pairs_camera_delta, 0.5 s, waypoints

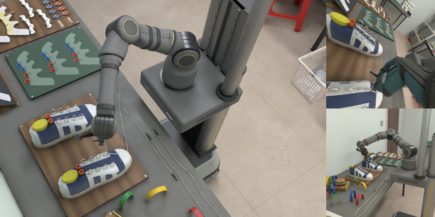R -210 111 1294, -13 72 69, -4 -70 72, 0, tips 15 32 90, 16 45 91, 6 37 53. Base. Camera 2103, 9 -55 -83

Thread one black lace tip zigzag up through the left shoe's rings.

position x=-1 y=+10 z=-23 rotation rx=+15.3 ry=-29.8 rz=-25.6 thumb thumb_x=+0 thumb_y=+3 thumb_z=-1 index index_x=+0 index_y=-3 index_z=-2 middle middle_x=+0 middle_y=+0 middle_z=+2
